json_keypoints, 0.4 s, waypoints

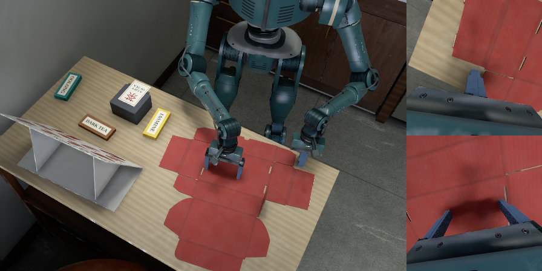R 551 -38 16, 17 -1 -98, -7 -100 0, 107. L 448 232 16, 22 -1 -97, 2 -100 1, 0. Base. Camera 1303 65 1314, -56 -13 -82, -25 97 1
{"right": {"points": [529.7, -36.6, 134.5, 555.0, 25.4, 16.2, 546.3, -101.7, 16.4]}, "left": {"points": [421.5, 232.5, 133.2, 448.5, 221.6, 16.4, 448.2, 241.6, 16.1]}, "base": [0.0, 0.0, 0.000]}

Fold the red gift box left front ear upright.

{"right": {"points": [529.4, -36.2, 127.0, 554.3, 24.8, 8.0, 545.4, -102.9, 9.6]}, "left": {"points": [421.4, 227.4, 128.9, 448.2, 216.5, 12.0, 447.9, 236.5, 11.8]}}
